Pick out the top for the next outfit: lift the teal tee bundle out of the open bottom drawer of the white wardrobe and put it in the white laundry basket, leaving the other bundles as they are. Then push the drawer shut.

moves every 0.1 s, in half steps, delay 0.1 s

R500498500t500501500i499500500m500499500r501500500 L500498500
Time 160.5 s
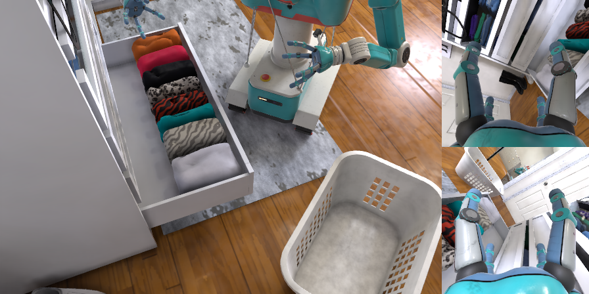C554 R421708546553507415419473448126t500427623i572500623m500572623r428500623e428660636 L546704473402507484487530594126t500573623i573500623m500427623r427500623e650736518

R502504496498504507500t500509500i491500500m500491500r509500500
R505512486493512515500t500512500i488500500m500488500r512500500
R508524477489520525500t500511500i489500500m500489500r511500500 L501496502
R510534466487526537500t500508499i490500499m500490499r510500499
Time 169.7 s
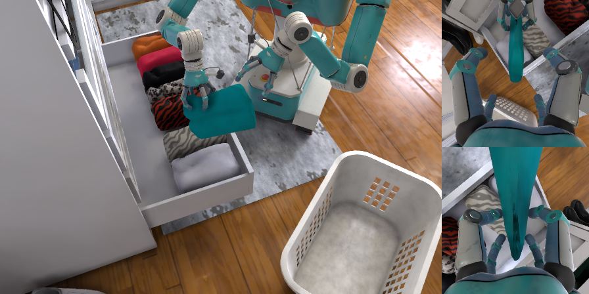C554 R472736464507591460413486453056t500465622i535500622m500535622r465500622e443714548 L516709461443580484465493593112t500563623i563500623m500437623r437500623e595719473

R501494502499500498500
hold
hold
L501496502
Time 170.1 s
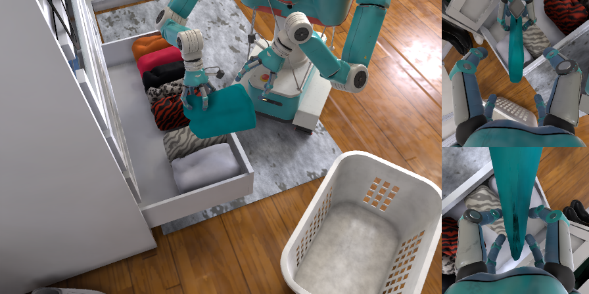C554 R472736464507591460413486453056t500465622i535500622m500535622r465500622e443714548 L516709461442580484465493594112t500563623i563500623m500437623r437500623e595719473

L501494502
hold
hold
Rt500521493i466499485m501466485r535499484
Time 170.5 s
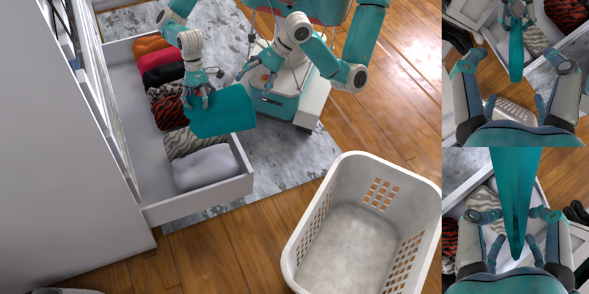C554 R472736464507591460413486453056t500465622i535500622m500535622r465500622e443714548 L516709461442580484465493594112t500563623i563500623m500437623r437500623e595719473

hold
L493506500t500494500i495500500m500505500r505500500e502498496
L480520500497500500500e510494490
L468534496i494500500m500505500r505500500e514488482
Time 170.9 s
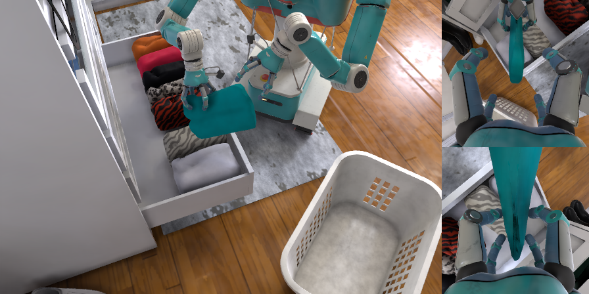C554 R472736464507591460413486453056t500465622i535500622m500535622r465500622e443714548 L514710461442580484465493594107t500560623i561500623m500439623r439500623e595719472

Ri466499485m501466485r535499484 L462542493497502500500t500498500i494500500m500506500r506500500e513488483
Ri466499485m501466485r535499484 L462546493t500499500i494500500m500506500r506500500e504496495
Ri466499485m501466485r535499484 L465544493t500499500i494500500m500506500r506500500
Ri466499485m501466485r535499484 L471536494t500497500i494500500m500506500r506500500
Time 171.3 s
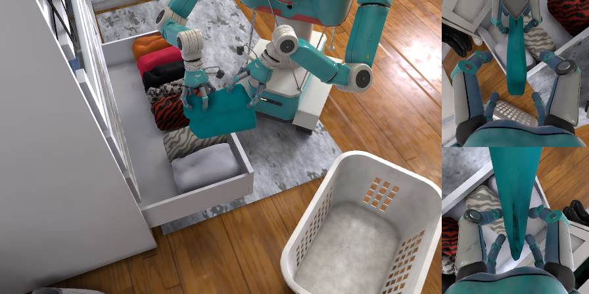C554 R472736464507591460413486453056t500465622i535500622m500535622r465500622e443714548 L506720460443580484466495594097t500557623i554500623m500446623r446500623e597717469

Ri466499485m501466485r535499484 L479528495t500496500i494500500m500506500r506500500
Ri466498485m501466485r535498484 L488516497t500496500i494500500m500506500r506500500
Ri466498485m501466485r535498484 Lt500496500i494500500m500505500r506500500
Ri466498485m501466485r535498484 Lt500496500i495500500m500505500r505500500
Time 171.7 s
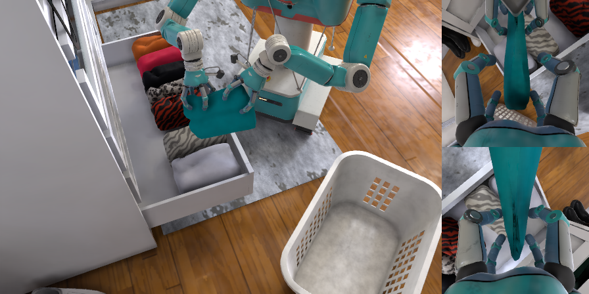C554 R472736464507591460413486453056t500465622i535500622m500535622r465500622e443714548 L502726458443580484466495594087t500553623i547500623m500453623r453500623e596718471

Ri466498485m501466485r535498484 Lt500496500i495500500m500505500r505500500
Ri466498485m501466485r535498484 Lt500496500i495500500m500505500r505500500
Ri466498485m501466485r535498484 Lt500496500i495500500m500505500r505500500
Ri466498485m501466485r535498484 Lt500495500i495500500m500505500r505500500
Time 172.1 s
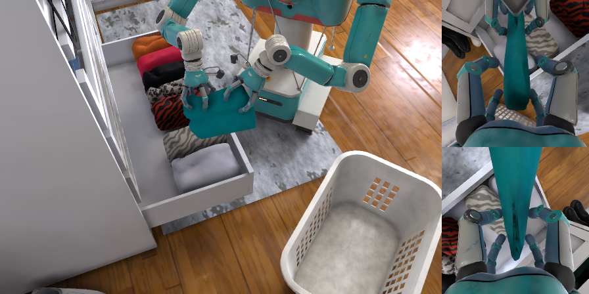C554 R472736464507591460413486453056t500465622i535500622m500535622r465500622e443714548 L502726458443580484466495594077t500548623i542500623m500458623r458500623e596718471

Ri466498485m501466485r535498484 Lt500495500i495500500m500505500r505500500
Ri466498485m501466485r535498484 Lt500495500i495500500m500505500r505500500
Ri466498485m501466485r535498484 Lt500495500i495500500m500505500r499500500
Ri466498485m501466485r535498484 Lt500495500i495500500m500505500r499500500
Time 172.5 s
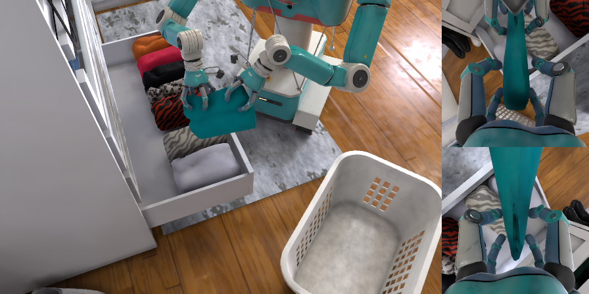C554 R472736464507591460413486453056t500465622i535500622m500535622r465500622e443714548 L503726458443580484466495594066t500542623i537500623m500463623r462500623e596718471

Ri466498485m501466485r535498484 Lt500495500i501500500m500499500
R503496500500500500500t500516495i473498490m501473490r527498489 Lt500499500i499500500m500501500r502500500
R507490500t500505499i490499498m500490498r510499498 L506492501t500487497i480500494m500520494r521500495
R510484500t500499500i501500500m500501500r499500500 L510486500t500474491i463500483m500538483r538500485
R513482501t500498500i502500500m500502500r499500500 L512482499t500466485i455500472m500545472r546500474
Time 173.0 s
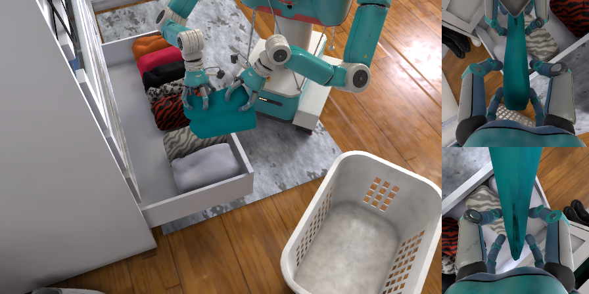C554 R472736464507591460413486453058t500464622i535500622m500535622r465500622e444714547 L503725458443580484466495594060t500538623i535500623m500465623r462500623e596718471

R513484501t500498500i502500500m500502500r498500500 L512480499m500543473r545500475
R513482501t500497500i503500500m500503500r497500500 L513480501i458500474m500542474
R513482501t500488500i512500500m500512500r487500500 L513482501r543500476
R513482498t500480501i520500501m500520501r478500501 L513482498t500470486
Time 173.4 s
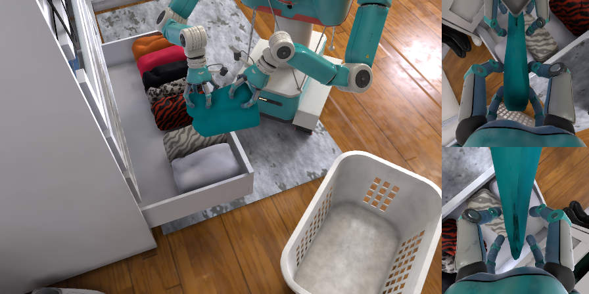C554 R475732464507591460413486453063t500461622i538500623m500538622r462500622e444713546 L505722458443580484466495594054t500535622i532500622m500468622r465500622e597717470

R512484499t500480501i521500501m500521501r479500501 L515480497
R500480507i514500500r486500500 L526484488496504498500e515498494
R489474515 L541490475492508493500e528494487
R473460524 L562492460491512487500e546484474
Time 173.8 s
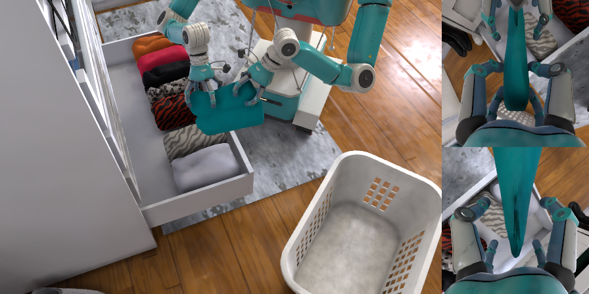C554 R477729464507591460413486453105t500440623i559500624m500559624r440500624e445712544 L509720457443581483467496594054t500535622i532500622m500468622r465500622e599716468

R469456535t500499500 L578492448487516482500e558476467
R497490547500506507500i501500500 L586490442486518481500e566472469
R535536551501510512500 L591490441485520479500e569470472
R558564549501512512500 L592490440485520479500e569468476
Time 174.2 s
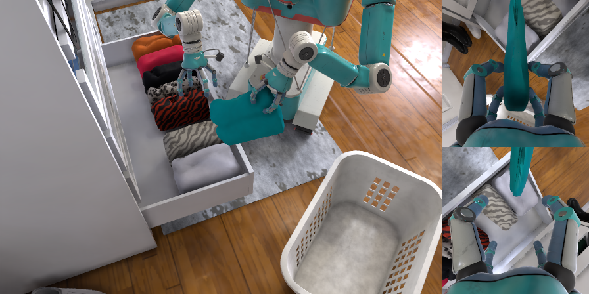C554 R472724471505591459412485455109t500438623i561500623m500561623r439500623e441711548 L525719446452586482478508597054t500535622i532500622m500468622r465500622e611712462

R565574544501514512500 L592490440483520477500e569466479
R566576543502514513500 L590490439483520477500e567464483
R567580545502512513500 L590492439483520477500e566464489
R566578543499512513500 L591494441483520477500e568464495
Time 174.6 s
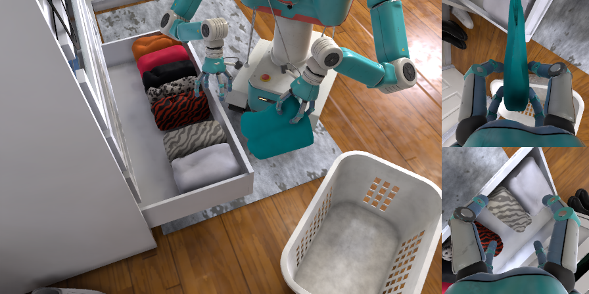C554 R485739481493592461410477463110t500438623i562500623m500561623r439500623e448721552 L545718433464590478496522597054t500535622i532500622m500468622r465500622e626704457

R566578543499512513500 L592496440483520477500e566464499
R566580543501512512500 L591496438483520477500
R566580543501512512500 L591498441482520476500
R563580543501510512500e553530518 L589502442482518476500
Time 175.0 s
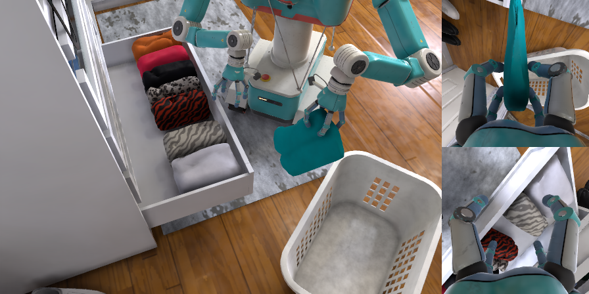C554 R499757490481591462409469471110t500438623i562500623m500561623r439500623e458729557 L565718419475593472516533593054t500535622i532500622m500468622r465500622e640696457

R561584542501510512500e551526519 L591508441482518476500
R548586539500510510500e547524523 L589514442483520477500
R536590538499508508500e540522528 L589520442485520476500
R518586531498506507500e527518527 L584532446485518476500
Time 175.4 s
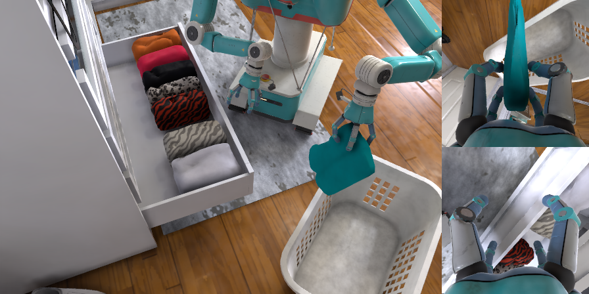C554 R512775499470589465410461478110t500438623i562500623m500561623r439500623e470736561 L584721406487592463535539585054t500535622i532500622m500468622r465500622e653689460

R505574524498506504500e518512524 L579544449483516477500
R497556517500504503500e509506519 L570562456486516481500
R494536512500502503500e504504512 L558578465487516482500i458499473m501542474r543499476
R496516505 L541592475489514485500i458499473m501542474r543499476
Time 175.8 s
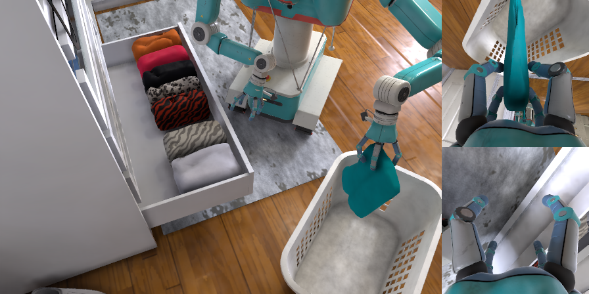C554 R514792504465587465411457483110t500438623i562500623m500561623r439500623e474738566 L601731395496589454552541575054t500535622i532500622m500468622r465500622e660688464

L527600486492510489500t500470487i458499474m501542475r543499476e499524508
R500496500 L517602493494508492500i458499474m501542475r543499476e491516501
L512604493495508494500i458499473m501542474r543499476e484520499
L508604497495508494500i458499473m501542474r543499476e478524497
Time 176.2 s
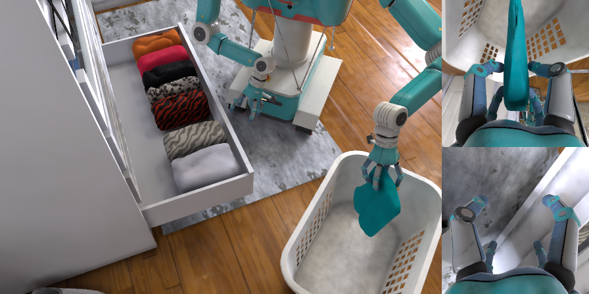C554 R513794505464587465412456483110t500438623i562500623m500561623r439500623e475739567 L608753390500586449562540568053t500535622i532500622m500468622r465500622e660693466

L507606500496506495500i458499474m502542475r543499476e471528494
L504604499496506498500i458499474m502542475r543499476e465534496
L506604501496504498500i458499474m502542475r543499476e459540498
L504596502498504497500i458499474m502542475r543499476e454540499
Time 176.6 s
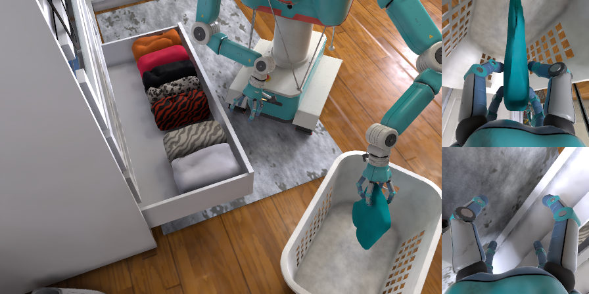C554 R513794505464587465412457483110t500438623i562500623m500561623r439500623e475739567 L610777389500585447567539563053t500535622i532500622m500468622r465500622e654699465

L501582502498504497500i458499474m502542475r543499476e452536498
L501562502i458499474m502542475r543499476e458526496
L501540502499502498500i458498474m502542475r543499476e470518497
L503516500i458498474m502542475r543498476
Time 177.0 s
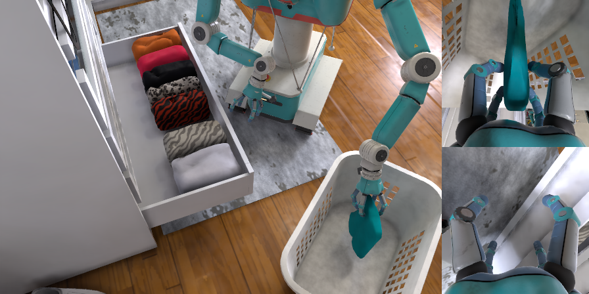C554 R513794505464587465412457483110t500438623i562500623m500561623r439500623e475738567 L610796390500584446569539561053t500535622i532500622m500468622r465500622e644706464

Li458498474m502542475r543498476
L500494500i458498474m502542475r543498476
Li458498474m502542475r543498476
Li458498474m502542475r543498476
L500500500497500500500i458498474m502542475r543498476
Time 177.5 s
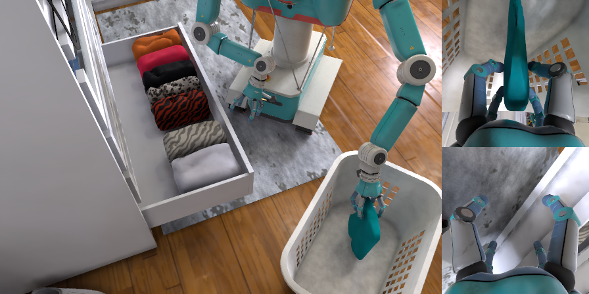C554 R513794505464587465412457483110t500438623i562500623m500561623r439500623e475739567 L610799390500584446570538560053t500535622i532500622m500468622r465500622e642707464

L500504500i458498474m502542475r543498476
L501508502i458498474m502542475r543498476
L500506500i458498474m502542475r543498476
L500508500i458498474m502542475r543498476
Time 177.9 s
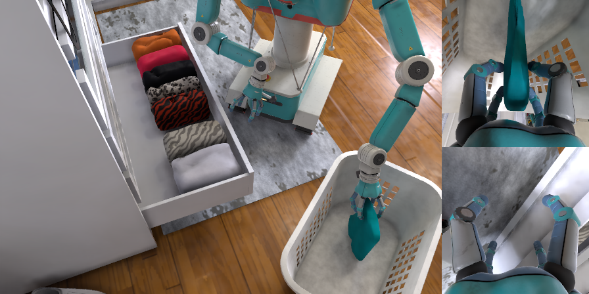C554 R513794505464587465412457483110t500438623i562500623m500561623r439500623e475739567 L611800389501584445570539560053t500535622i532500622m500468622r465500622e641709465

L501496502i458498473m502542474r543498476
Li458498473m502542474r543498476
Li458498473m502542474r542498476
Li458498473m502542474r542498476
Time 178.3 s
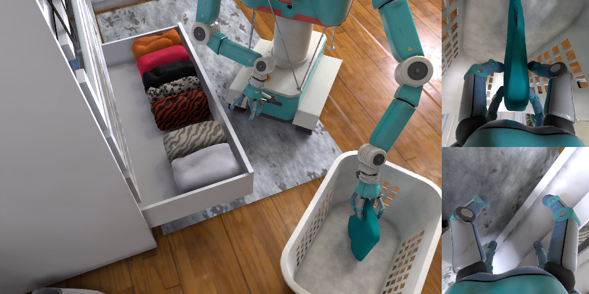C554 R513794505464587465412457483110t500438623i562500623m500561623r439500623e475739567 L611801390500584445570539560053t500535622i532500622m500468622r465500622e641709465

Li458498473m502542474r542498476
Li458498473m502542474r542498476
L500496500t500476491i464498481m502536482r536498483
R490498497 Lt500490497i485499495m501515495r515499496
R480498493498500501500 Lt500501500i501500500m500499500r499500500
R469498488 Lt500502500i502500500m500498500r499500500
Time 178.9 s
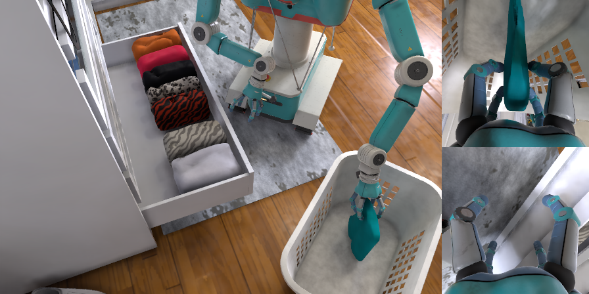C554 R512794505464587465412457483110t500438623i562500623m500561623r439500623e474739567 L611801389501584445570539560055t500536622i532500622m500468622r464500622e641709465

R461500487497500502500 L500496500t500502500i502500500m500498500r498500500
R448500483497500502500 Lt500502500i502500500m500498500r498500500
R433500477495500504500 Lt500511500i513500500m500487500r490500500
R416500473495500506500m500508499e449482498 L500494500t500522500i525500500m500475500r478500500
